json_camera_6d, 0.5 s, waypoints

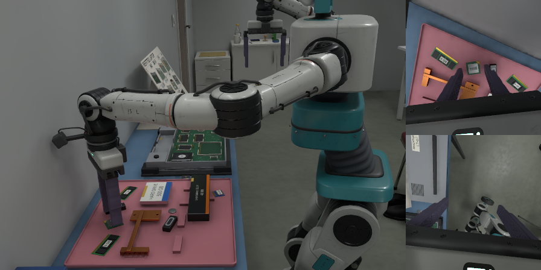R 244 -284 1537, 4 94 35, 100 -3 -5, 128. L -208 179 888, 4 94 35, -48 -29 83, 56. Base. Camera 503, -4 -94 -35
{"right": {"position": [0.244, -0.284, 1.537], "rotation": [0.039, -0.351, 0.935, 0.998, -0.026, -0.051], "gripper": 0.128}, "left": {"position": [-0.208, 0.179, 0.888], "rotation": [-0.878, 0.200, -0.434, -0.476, -0.289, 0.830], "gripper": 0.056}, "base": [0.000, 0.000, 0.000]}

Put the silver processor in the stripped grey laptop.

{"right": {"position": [0.244, -0.284, 1.537], "rotation": [0.039, -0.351, 0.935, 0.998, -0.026, -0.051], "gripper": 0.128}, "left": {"position": [-0.207, 0.192, 0.893], "rotation": [-0.878, 0.200, -0.435, -0.477, -0.288, 0.830], "gripper": 0.033}, "base": [0.000, 0.000, 0.000]}
